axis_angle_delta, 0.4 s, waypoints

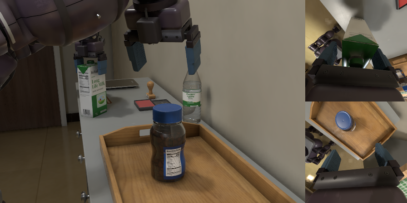R 664 -473 292, 22 25 -94, 77 -64 1, 94. L 572 185 171, 0 0 -100, 73 -69 0, 94. Camera 505 -1011 380, 23 93 -27, 97 -25 -2

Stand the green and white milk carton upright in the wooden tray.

right position: 0.0 0.0 0.0
left position: -0.1 0.0 0.1; gripper: 5.4
